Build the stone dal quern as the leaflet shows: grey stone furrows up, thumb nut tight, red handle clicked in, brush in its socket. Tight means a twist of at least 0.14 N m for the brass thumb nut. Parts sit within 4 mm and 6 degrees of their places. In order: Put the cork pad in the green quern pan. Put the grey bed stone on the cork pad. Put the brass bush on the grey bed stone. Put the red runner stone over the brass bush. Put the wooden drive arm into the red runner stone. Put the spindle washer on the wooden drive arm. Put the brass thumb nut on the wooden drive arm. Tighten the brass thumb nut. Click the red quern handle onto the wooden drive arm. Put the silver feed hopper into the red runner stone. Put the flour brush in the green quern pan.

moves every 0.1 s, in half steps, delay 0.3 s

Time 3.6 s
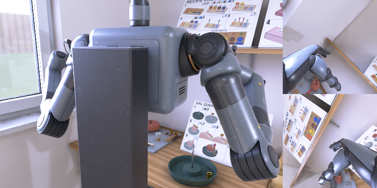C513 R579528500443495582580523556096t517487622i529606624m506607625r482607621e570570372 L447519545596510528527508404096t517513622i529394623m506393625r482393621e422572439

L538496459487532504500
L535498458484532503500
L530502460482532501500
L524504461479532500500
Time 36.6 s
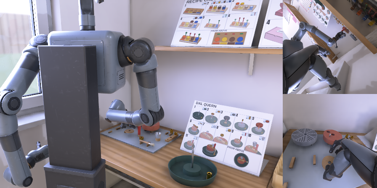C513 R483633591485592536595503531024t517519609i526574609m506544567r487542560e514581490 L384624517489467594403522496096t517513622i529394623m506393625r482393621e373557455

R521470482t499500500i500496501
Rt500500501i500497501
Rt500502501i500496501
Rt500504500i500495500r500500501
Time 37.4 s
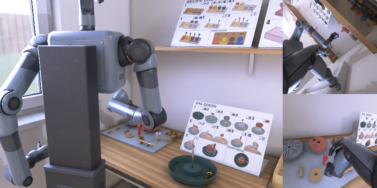C513 R491620584490592538598504517009t517527608i525562609m506543574r487540567e515581484 L384624517489467594403522496096t517513622i529394623m506393625r482393621e373557455

R500500500t500503500i500495500
Rt500503500i500495500
Rt500504500i500495500
Rt500505500
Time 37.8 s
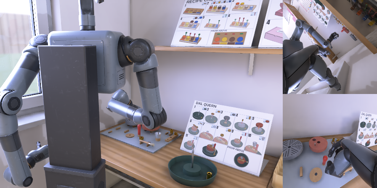C513 R491620584490592538598504517002t518531608i525555609m506543574r487540567e515581484 L384624517489467594403522496096t517513622i529394623m506393625r482393621e373557455

R500500500500502500500t500500499i501507500
R492506497502510501500t500493500i502514500
R482512496502522501500t500487500i502518500
R475518494502530501500t500484500i502518500
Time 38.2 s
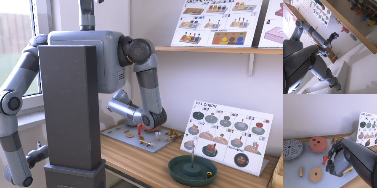C513 R491620584490592538599504517000t518535608i524553609m506543574r487540567e515581484 L384624517489467594403522496096t517513622i529394623m506393625r482393621e373557455

R473518493503532499500t500483504i502517505
R471520492503532499500t500487506i501512506
R473520493504534501500
R475518494504532501500e454496523
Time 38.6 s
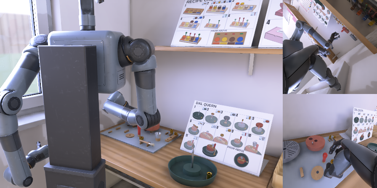C513 R487624583498591541600504497025t517518609i527576611m506543574r487540567e506582486 L384624517488467594403522496096t517513622i529394623m506393625r482393621e373557455

R475516494502530501500e469496530
R479514495502526501500e483496532
R482512496502520501500e490496528
R488508498500514500500e494496523
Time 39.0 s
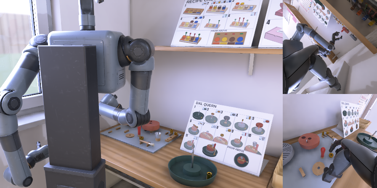C513 R482627581508590543596504473036t517510614i527582615m506543574r487540567e496581491 L384624517488467594403522496096t517513622i529394623m506393625r482393621e373557455

R492506499500510500500e496496518
R496504499500506500500e499498510
hold
hold
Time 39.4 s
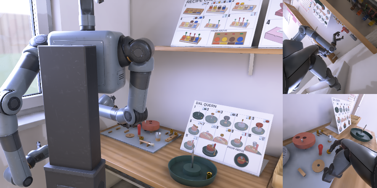C513 R479630581513590542592505461036t517510614i527582615m506543574r487540567e495581496 L384624517489467594403522496096t517513622i529394623m506393625r482393621e373557455

hold
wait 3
R502514507e508498513
R505528516e516496527
R508540522e516492533
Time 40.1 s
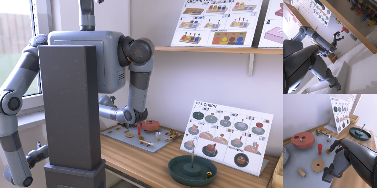C513 R479630581514590542592505461036t517510614i527582615m506543574r487540567e495581496 L384624517489467594403522496096t517513622i529394623m506393625r482393621e373557455

R508546526e511490535
R508548526e504490533
R507546523499500502500e502490532
R504538518e502490530
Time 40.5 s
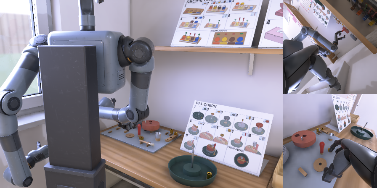C513 R480637584514590542592504461036t517510614i527582615m506543574r487540567e498579503 L384624517489467594403522496096t517513622i529394623m506393625r482393621e373557455

R505532516e499492523
R503522509
R503514505
R501508503
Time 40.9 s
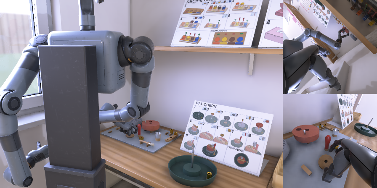C513 R481646589514590542592504460036t517510614i527582615m506543574r487540567e497577510 L384624517488467594403522496096t517513622i529394623m506393625r482393621e373557455

hold
R500500500
hold
hold
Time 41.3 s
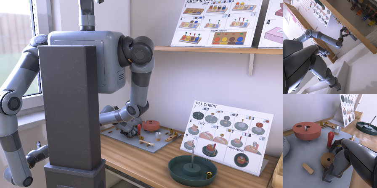C513 R482649591513590542592505461036t517510614i527582615m506543574r487540567e497576511 L384624517489467594403522496096t517513622i529394623m506393625r482393621e373557455

hold
R500504500
R500506500
R500508500
hold
Rt499499500
hold
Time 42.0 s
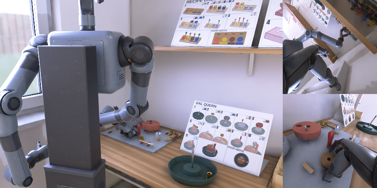C513 R482649591513590542592505461036t518510613i527582615m506543574r487540567e496576511 L384624517489467594403522496096t517513622i529394623m506393625r482393621e373557455

Rt498499501i500501500
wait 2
Rt499505495i500495494
hold
Ri500495495
R500502500t500500501i500499501
Rt501503501i500496501m500500499r500500498
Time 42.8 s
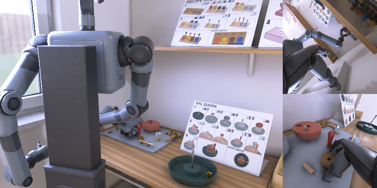C513 R482650590513590542592505460032t517513611i527579611m506543574r487540567e496576511 L384624517489467594403522496096t517513622i529394623m506393625r482393621e373557455

R500504500m500500497r500500497e489500496
R500506500i500496499r500500497
R500508500m500500497r500500497
Rt500504499m500500497
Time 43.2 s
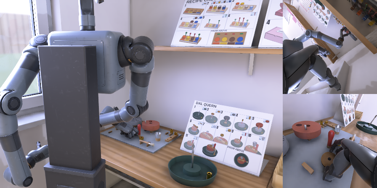C513 R482650591513590542592505461030t517514610i527578610m506543574r487540566e495576511 L384624517489467594403522496096t517513622i529394623m506393625r482393621e373557455

R500506500t500505499i500495499m500500497r500501498
Ri500494499m500500497r500501498
Rt500506500i500493499m500500497r500501497
hold
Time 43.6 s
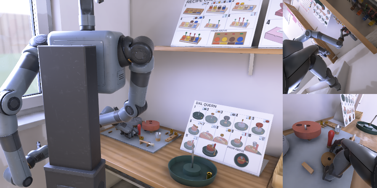C513 R482650591514590542592505461030t518514609i527578610m506543569r487541562e495576511 L384624517489467594403522496096t517513622i529394623m506393625r482393621e373557455

Rt500508499i500492498m500501498r500501498
hold
R500498500m500501498r500501498
R500484500e516500501
R503464497e527502496
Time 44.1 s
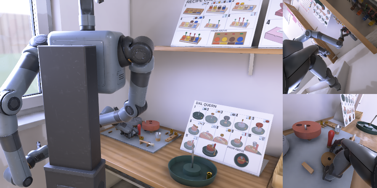C513 R482650591513590542592505461030t518514609i527578610m506544566r487542559e495576511 L384624517489467594403522496096t517513622i529394623m506393625r482393621e373557455

R508446490e526508479
R522446472500504500500e527514463
R541460448500510500500
R555472432501516498500
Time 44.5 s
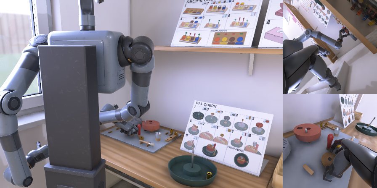C513 R482643590513590542592505461030t517515610i527578610m506545564r486543557e499577508 L384624517489467594403522496096t517513622i529394623m506393625r482393621e373557455

R562478424501518498500e531516422
R564480418500516500500e515514406
R564480416500516500500e509508404
R564478418501516498500e502502406
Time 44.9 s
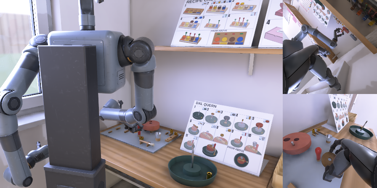C513 R493636576517590541587505452030t517515610i527578610m506545564r486543557e507581494 L384624517489467594403522496096t517513622i529394623m506393625r482393621e373557455

R564480418501516498500e502496412
R564480418499518497500e494490411
R564480418499518497500e481484411
R564480418501516498500e481478413
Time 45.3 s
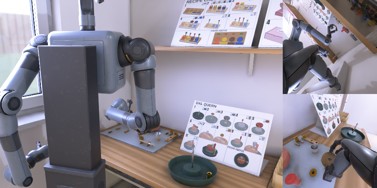C513 R507631558521590539581506442030t517515610i527578610m506545564r486543557e508582473 L384624517489467594403522496096t517513622i529394623m506393625r482393621e373557455

R564480418501516498500e479474417
R564478418501516498500e479472423
R563478420499516497500e474468428
R563480420499516497500e472466433
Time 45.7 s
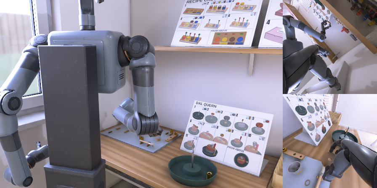C513 R521626540526590536574506432030t517515610i527578610m506545564r486543557e504577454 L384624517489467594403522496096t517513622i529394623m506393625r482393621e373557455

R563480420500516500500
R563478420500516500500
R563478420501516498500e480460447
R563480420501516498500e467460453
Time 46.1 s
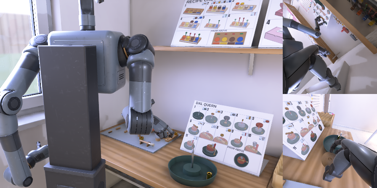C513 R535622522530590532565506424030t517515610i527578610m506545564r486543557e500569439 L384624517488467594403522496096t517513622i529394623m506393625r482393621e373557455

R562478417498516499500e476460458
R560478421498516499500e489460463
R559480425501516498500e494464468
R551492437501514498500e494472475
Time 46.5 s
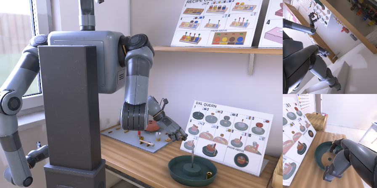C513 R549617504533590528556506417030t517515610i527578610m506545564r486543557e495560428 L384624517489467594403522496096t517513622i529394623m506393625r482393621e373557455

R537510451500510500500e498484487
R523524470500506500500e499494496
R511528487e501502503
R503524497e503504505
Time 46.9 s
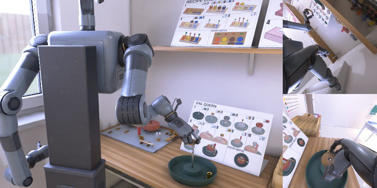C513 R560616490536590525547506412030t517515610i527578610m506545564r486543557e494554422 L384624517489467594403522496096t517513622i529394623m506393625r482393621e373557455

hold
hold
hold
hold
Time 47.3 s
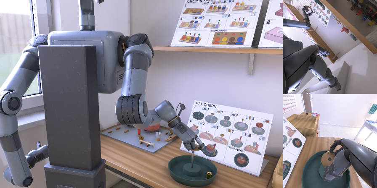C513 R562620488537590525546506411030t517515610i527578610m506545564r486543557e494554422 L384624517489467594403522496096t517513622i529394623m506393625r482393621e373557455

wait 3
R498500499499500502500
R494500500498500506500
R494502500497500508500
R498504499
R500506500
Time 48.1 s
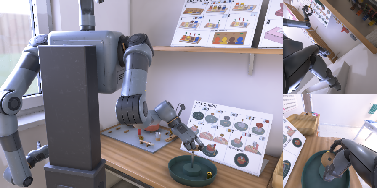C513 R561620488536590525546506411030t517515610i527578610m506545564r486543557e494554422 L384624517489467594403522496096t517513622i529394623m506393625r482393621e373557455

R500508500
R500506500
hold
hold
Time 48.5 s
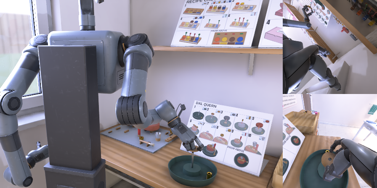C513 R560621488533591524546506411030t517515610i527578610m506545564r486543557e494555423 L384624517489467594403522496096t517513622i529394623m506393625r482393621e373557455

R500514500
R500528500
R500542500
R500552500e511514512
